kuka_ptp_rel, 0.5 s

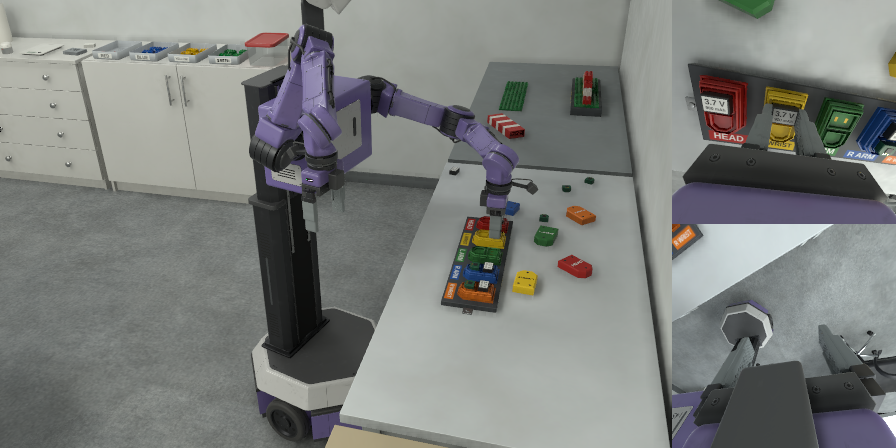R joints 162 -17 -49 111 50 -84 -31, 372 -445 1069, 0 0 -100, 0 -100 0, 94. L joints 75 18 104 71 36 114 29, 579 67 833, 0 0 -100, 27 -96 0, 33. Torso joints 683. Base. Camera 1151 -1521 1778, -50 72 -48, 83 55 -5

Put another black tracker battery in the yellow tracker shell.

R: PTP_REL {A1 0.07, A2 -0.04, A3 -0.03, A4 0.07, A5 -0.01, A6 0.00, A7 -0.04}
L: PTP_REL {A1 -0.23, A2 0.02, A3 -0.05, A4 0.07, A5 -0.03, A6 -0.27, A7 0.20}
L: GRIP(47.8)
